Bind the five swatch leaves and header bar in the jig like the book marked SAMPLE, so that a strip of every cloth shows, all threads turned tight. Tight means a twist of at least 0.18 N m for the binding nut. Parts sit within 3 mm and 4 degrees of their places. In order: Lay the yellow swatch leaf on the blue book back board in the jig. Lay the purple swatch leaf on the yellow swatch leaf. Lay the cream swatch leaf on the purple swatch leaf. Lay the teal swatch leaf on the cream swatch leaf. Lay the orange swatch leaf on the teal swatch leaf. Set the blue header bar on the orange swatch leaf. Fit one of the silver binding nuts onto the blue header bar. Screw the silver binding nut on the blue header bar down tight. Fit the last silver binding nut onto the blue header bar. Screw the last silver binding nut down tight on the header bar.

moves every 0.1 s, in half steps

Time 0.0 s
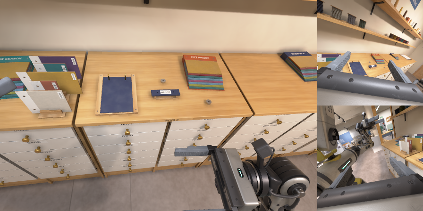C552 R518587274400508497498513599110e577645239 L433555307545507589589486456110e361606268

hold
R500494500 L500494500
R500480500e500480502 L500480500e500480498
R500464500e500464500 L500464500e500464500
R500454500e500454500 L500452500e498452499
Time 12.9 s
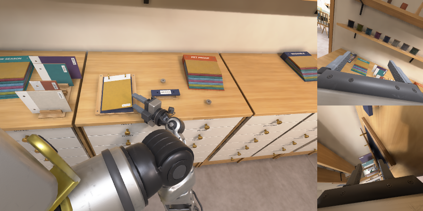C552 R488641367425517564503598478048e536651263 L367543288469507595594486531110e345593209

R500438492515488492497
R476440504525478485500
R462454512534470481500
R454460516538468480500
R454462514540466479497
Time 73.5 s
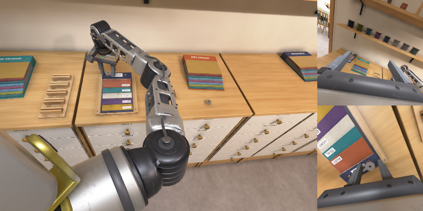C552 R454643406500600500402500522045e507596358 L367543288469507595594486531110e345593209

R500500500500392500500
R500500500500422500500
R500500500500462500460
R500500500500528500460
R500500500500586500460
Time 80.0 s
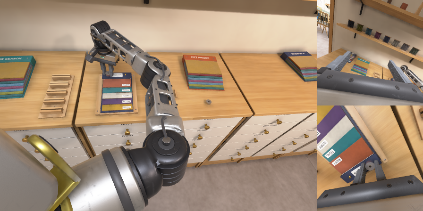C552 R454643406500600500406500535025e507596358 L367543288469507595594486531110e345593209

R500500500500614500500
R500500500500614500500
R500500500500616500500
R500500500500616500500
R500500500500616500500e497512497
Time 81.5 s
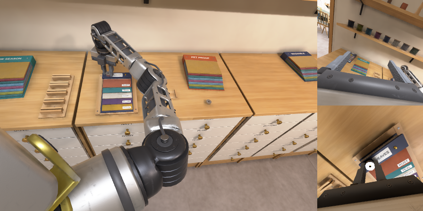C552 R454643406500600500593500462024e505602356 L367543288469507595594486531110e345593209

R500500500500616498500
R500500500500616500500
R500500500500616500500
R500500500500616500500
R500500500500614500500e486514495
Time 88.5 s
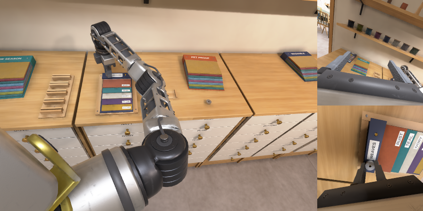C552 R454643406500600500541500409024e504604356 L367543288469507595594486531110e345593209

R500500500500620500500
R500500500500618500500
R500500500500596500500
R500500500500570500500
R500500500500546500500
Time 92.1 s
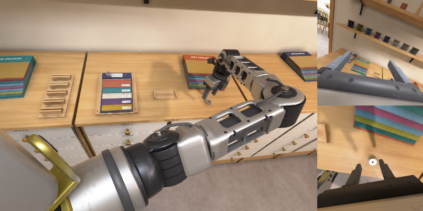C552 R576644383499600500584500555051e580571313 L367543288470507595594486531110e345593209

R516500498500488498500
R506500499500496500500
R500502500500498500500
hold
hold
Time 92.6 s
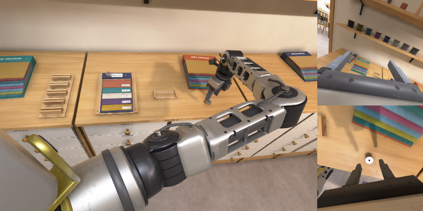C552 R578644383500600500580500560051e580571313 L367543288469507595594486531110e345593209

R500500500
hold
hold
R500514498500500500494
R498530499500500500493
R498542499
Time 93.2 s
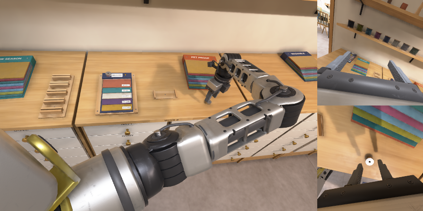C552 R578648383500600500580500560044e579571313 L367543288469507595594486531110e345593209

R500542500
R500532500
R500518500500500500460
R500506500500500500460
R500502500500500500490
R500502500500500500490
R500498500500500500490
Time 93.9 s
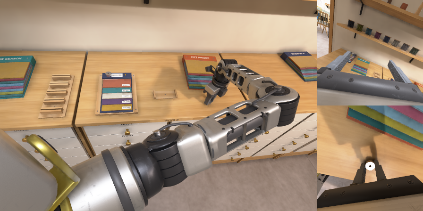C552 R578654383500600500580500560025e579573315 L367543288469507595594486531110e345593209

R498482500
R490464502500494500500
R457456511500468500500
R420460518500438500500
R393470525498418500500
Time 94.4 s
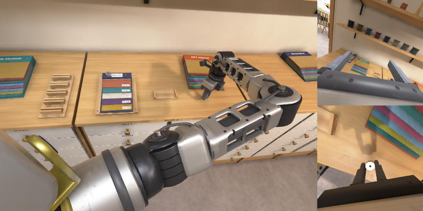C552 R569646385500600500564500577025e579573315 L367543288469507595594486531110e345593209

R382478530498408500500
R376482532500404500500
R375482530500404500500
R375480530500404500500
R375482530500404502500e443556568
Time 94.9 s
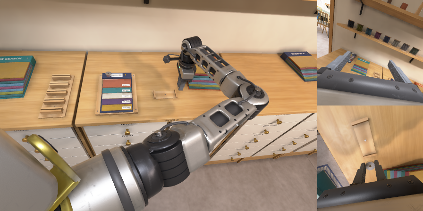C552 R537640393501600500482500598025e571588330 L367543288469507595594486531110e345593209

R378482531500404502500
R378480531500404500500
R375482530500404500500
R375482530500404500500
R375482530500404500500
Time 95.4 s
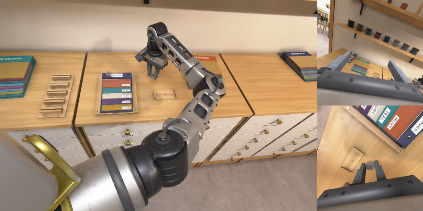C552 R504635402500600500412500548025e549597348 L367543288469507595594486531110e345593209

R377482529500404500500
R385484527500408500500
R397488524500418502500
R428500518502444501500e440480515
R463512509502470501500e473488507
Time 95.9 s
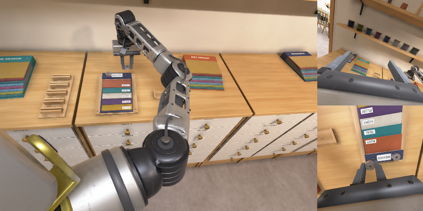C552 R476632408500600500403500475025e524594357 L367543288469507595594486531110e345593209

R486512503500488502500e490498502
R496508501500496500500e496500501
hold
R500500500500500500500
hold
hold
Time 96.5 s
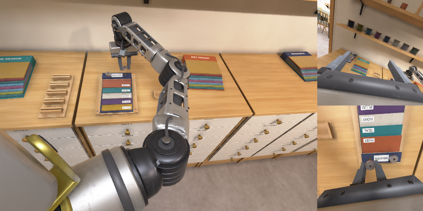C552 R474634409500600500405500470025e523594358 L367543288469507595594486531110e345593209

hold
R500516500
R502532500
R502536500
R502528500
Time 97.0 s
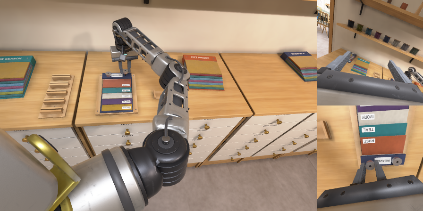C552 R474640409500600500405500470025e523596357 L367543288469507595594486531110e345593209

R500520498
R500514498500508500500
R500510500500546500500
R500502502500588500500
R500502502500610500500
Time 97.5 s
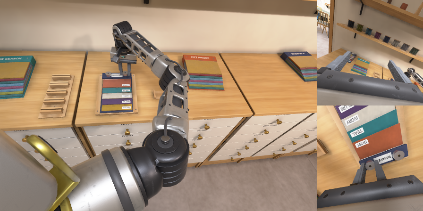C552 R474642409500600500401500512025e523597357 L367543287469507595594486531110e345593209

R500502502500616500500
R500502502500616500500
R500502502500614500500
R500502502500614500500
R500502502500616500500
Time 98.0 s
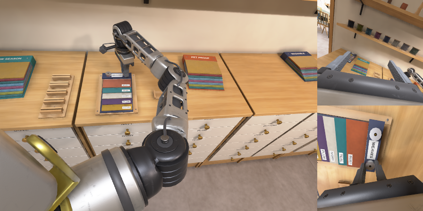C552 R474642409500600500461500592025e523599357 L367543288469507595594486531110e345593209

R500502502500616500500e493516498
R500502502500614500500
R500502502500614500500
R500502502500616500500
R500502502500616500500
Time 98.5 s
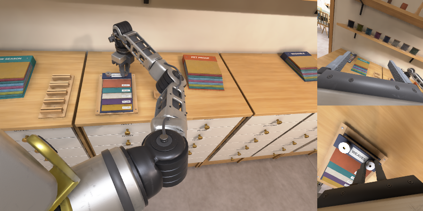C552 R474642409500600500561500579025e521602356 L367543288469507595594486531110e345593209

R500502502500614500500
R500502502500614500500
R500502502500614500500
R500502502500616500500
R500502502500616500500e489516497
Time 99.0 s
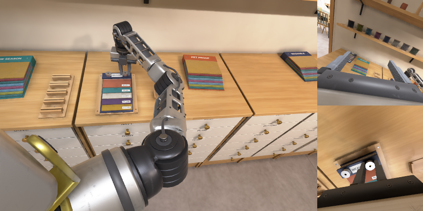C552 R474642409500600500599500486025e520604356 L367543288469507595594486531110e345593209

R500502502500614500500
R500502502500614500500
R500502502500614500500e498504499
R500502502500616500500
R500502500500616500500
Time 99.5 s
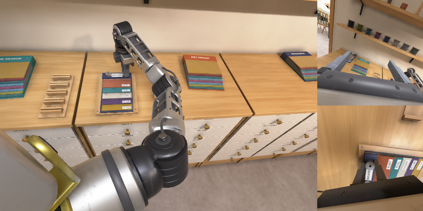C552 R474642409500600500537500407025e518607355 L367543287469507595594486531110e345593209

R500502500500614500500e502496501
R500502500500614500500
R500502500500608500500
R500502500500568500500
R500502502500526500500
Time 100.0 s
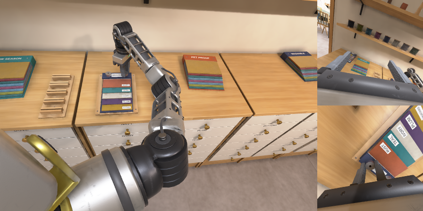C552 R474642409500600500457500410025e518608355 L367543288469507595594486531110e345593209

hold
hold
R500504502500452500520
R499504502500406500500
R498502500500388500500
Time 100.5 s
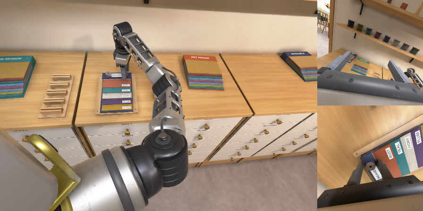C552 R474643409500600500497500400045e519607355 L367543288469507595594486531110e345593209

R500498498500388500500
R500498500500386502500
R500500500500386502500
R500500500500388500500
R500498500500388500500
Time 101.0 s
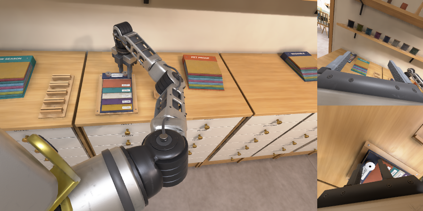C552 R474643409500600500585500447045e521603356 L367543288469507595594486531110e345593209

R500500500500388500500
R500500500500386500500
R498500500500386500500
R500500500500388500500
R500500500500388500500
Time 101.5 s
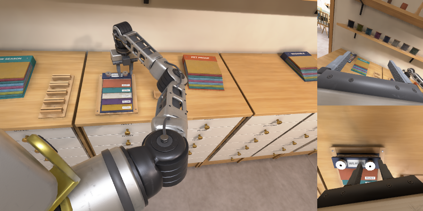C552 R474643409500600500593500536045e522600356 L367543288469507595594486531110e345593209

R500498502500388500500
R500500500500388500500
R500502500500386500500
R500500500500386502500
R500498500499388502500e500500500
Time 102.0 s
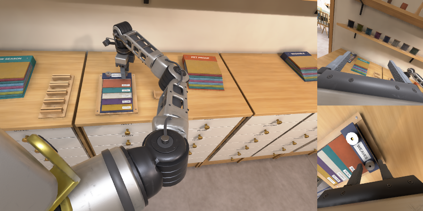C552 R474643409500600500506500600045e523598357 L367543288469507595594486531110e345593209

R500500500500388500500
R500502500500386500500
R500500500500386500500
R500500500500388500500
R500500500500388500500
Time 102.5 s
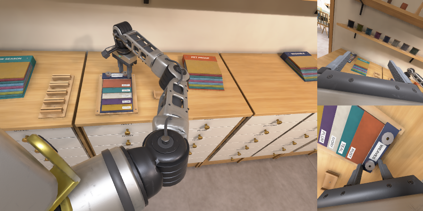C552 R474643409500600500417500556045e523597357 L367543288469507595594486531110e345593209

R500500500500386500500
R500500500500386500500
R500500500500394500500
R500500500500422500500
R500500500500462500460
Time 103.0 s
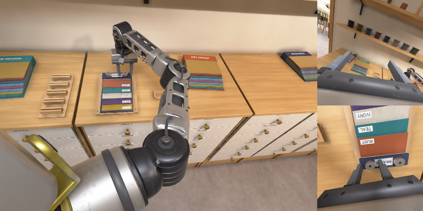C552 R474643409500600500404500473045e524595357 L367543288469507595594486531110e345593209

R500498500500528500460
R500500500500586500465
R500500500500612500500
R500500500500616500500
R500500500500616500500
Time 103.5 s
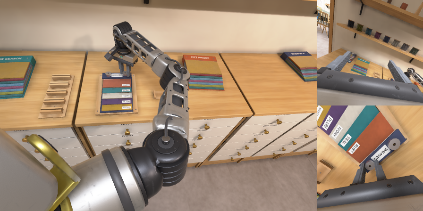C552 R474643409500600500409500542026e524596357 L367543288469507595594486531110e345593209

R500500500500618500500
R500500500500618500500
R500500500500618500500
R500500500500616500500e496512499
R500500500500616500500
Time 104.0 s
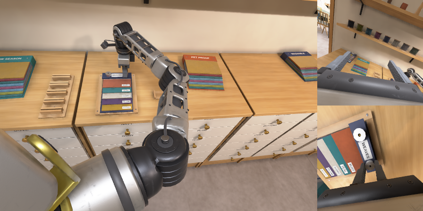C552 R474643409500600500493500600026e523598357 L367543288469507595594486531110e345593209

R500500500500618500500
R500500500500618500500
R500500500500616500500
R500500502500616500500
R500500502500618500500
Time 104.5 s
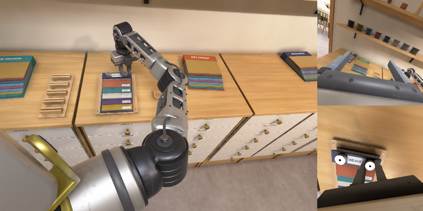C552 R474643409500600500584500554026e523600356 L367543288469507595594486531110e345593209

R500500502500618500500
R500500502500618500500
R500500502500618500500e491514498
R500500502500618500500
R500500502500616500500
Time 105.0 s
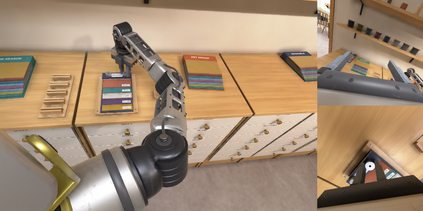C552 R474643409500600500581500442026e521603356 L367543288469507595594486531110e345593209

R500500500500616500500
R500500500500618500500
R500500500500618500500
R502500500500616500500
R502500500500616500500
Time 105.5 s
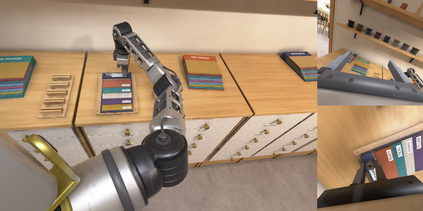C552 R474643409500600500488500401026e519606355 L367543288469507595594486531110e345593209

R502500500500610500500
R502500500500570500500
R502500500500526500500
hold
hold
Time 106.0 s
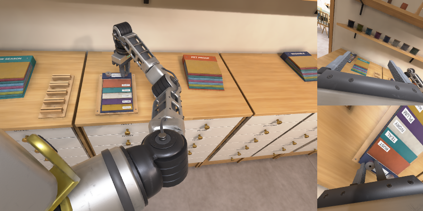C552 R474643409500600500448500414026e518607355 L367543288469507595594486531110e345593209

R502500500500454500519
R502500500500408500500
R500498500500388500500e504494501
R498498500500386500500
R498500500500386500500
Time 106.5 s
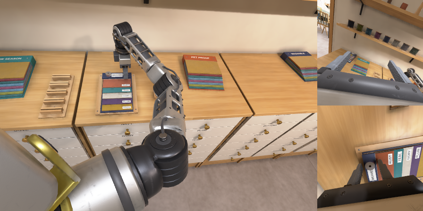C552 R474643409500600500530500405045e519606355 L367543288469507595594486531110e345593209

R500500500500386500500
R500500500500388500500
R500500500500388500500
R500500500500388500500
R500500500500386500500
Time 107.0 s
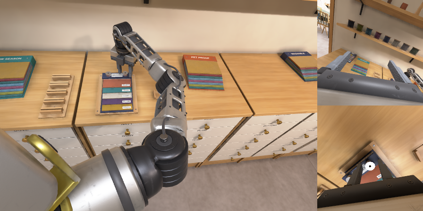C552 R474643409500600500597500477045e521602356 L367543288469507595594486531110e345593209

R500500500500386502500
R500500500500388500500
R500500500500388500500
R500500500500388500500
R500500500500386500500
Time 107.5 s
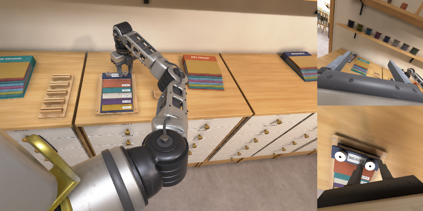C552 R474643409500600500577500564045e522600357 L367543288469507595594486531110e345593209

R500500500500386500500
R500500500500388500500
R500500500500388500500
R500500500500386500500
R500500500500386500500
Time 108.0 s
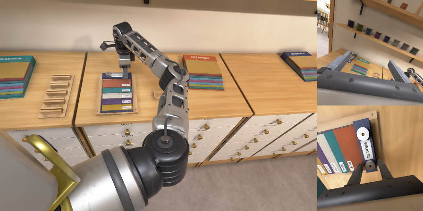C552 R474643409500600500483500599045e523598357 L367543288469507595594486531110e345593209

R500500500498388500500
R500498500500388500500
R500500500500388500500
R500500500500386500500
R500500500500386500500
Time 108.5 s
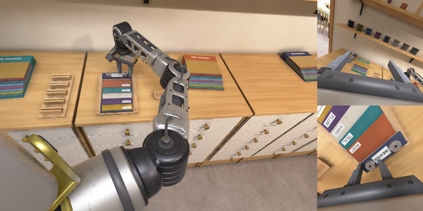C552 R474643409500600500403500526045e524596357 L367543288469507595594486531110e345593209

R500500500500392500500
R500500500500422500500e498504500
R500500500500464500460
R500500500500528500460
R500500500500582500460
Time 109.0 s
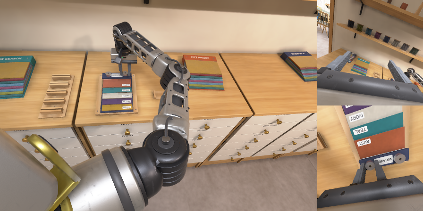C552 R474643409500600500400500498026e524596357 L367543288469507595594486531110e345593209

R500500500500610500500
R500500500500616500500
R500500500500616500500
R500500500500614500500
R500500500500614500500
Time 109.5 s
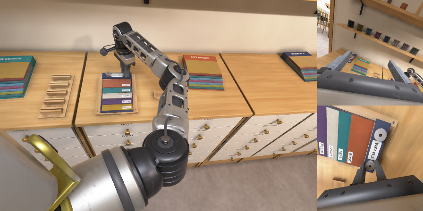C552 R474643409500600500449500586026e523597357 L367543288469507595594486531110e345593209

R500500500500616500500
R500500500500616500500
R500500500500616500500
R500500500500616500500
R500500500500614500500
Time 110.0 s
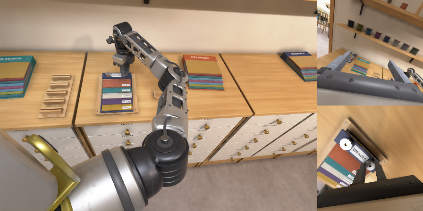C552 R474643409500600500550500587026e523599357 L367543288469507595594486531110e345593209

R500500500500614500500
R500500500500616500500
R500500500500616500500e495514497
R500500500500614500500
R500500500500614500500
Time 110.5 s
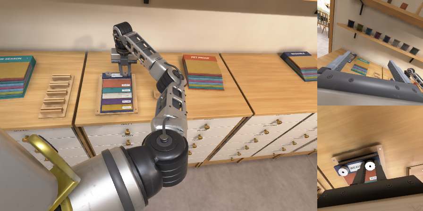C552 R474643409500600500600500500026e522602356 L367543288469507595594486531110e345593209

R500500500500616500500
R500500500500616500500
R500500500500616500500
R500500500500614500500
R500500500500614500500
